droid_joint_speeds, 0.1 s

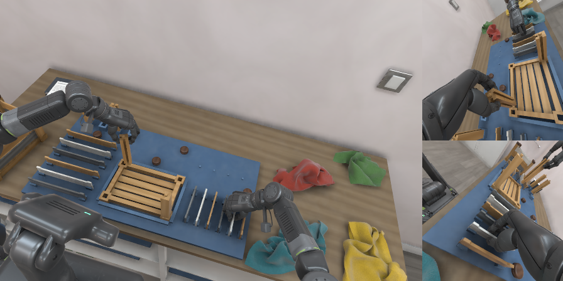R joints 115 69 -119 95 132 -65 -79, 443 -318 49, 0 0 -100, 1 100 0, 1, tips 15 38 125, 24 54 127, 7 54 125, -10 40 60, -21 40 54. L joints 105 42 -77 94 103 -71 -9, 525 108 216, 0 1 -100, -46 89 0, 23, tips 15 -26 124, 24 -64 125, 6 -64 125, -10 -42 56, -22 -42 51. Torso joints 206. Base. Camera -29 -242 1003, 64 7 -77, 24 -96 11

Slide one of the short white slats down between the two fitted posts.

[0.00, 0.00, 0.00, 0.00, 0.00, 0.00, 0.00, 0.99, 0.000, 0.000, 0.000, 0.000, 0.000, 0.000, 0.000, 0.000, 0.000, 0.001, 0.004, -0.019, -0.002, 0.006, -0.010, -0.06, -0.80, 0.08, -0.55, 0.06, -0.11, -0.40, 0.92, 0.000, 0.000, 0.000, 0.000, 0.000, 0.000, 0.000, 0.000, 0.000, 0.000, 0.000, 0.000, 0.000, 0.000, 0.000, 0.000, 0.000, 0.000, 0.00]
